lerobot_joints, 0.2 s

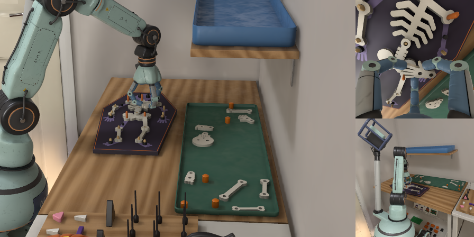R joints -36 5 108 -11 56 44, 369 238 51, 1 0 -100, 100 -5 1, 35, tips 0 -26 132, 22 13 132, -22 12 132. Torso joints 28. Base. Camera 565 -1535 745, -5 92 -38, 100 5 1
{"j1.pos": -36.3, "j2.pos": 4.8, "j3.pos": 107.9, "j4.pos": -10.5, "j5.pos": 55.7, "j6.pos": 44.3, "grip.pos": 25, "thumb_x.pos": 0.0, "thumb_y.pos": -26.1, "thumb_z.pos": 132.2, "index_x.pos": 22.2, "index_y.pos": 12.8, "index_z.pos": 132.2, "middle_x.pos": -21.7, "middle_y.pos": 12.4, "middle_z.pos": 132.3, "t1.pos": 28.1, "forward.pos": 0.0, "left.pos": 0.0, "turn_left.pos": 0.0}

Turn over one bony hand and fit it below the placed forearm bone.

{"j1.pos": -37.3, "j2.pos": 1.2, "j3.pos": 112.3, "j4.pos": -10.4, "j5.pos": 55.5, "j6.pos": 31.4, "grip.pos": 23, "thumb_x.pos": 0.0, "thumb_y.pos": -25.9, "thumb_z.pos": 132.3, "index_x.pos": 21.0, "index_y.pos": 12.2, "index_z.pos": 131.4, "middle_x.pos": -20.4, "middle_y.pos": 11.7, "middle_z.pos": 131.5, "t1.pos": 28.1, "forward.pos": -0.1, "left.pos": 0.2, "turn_left.pos": 0.0}
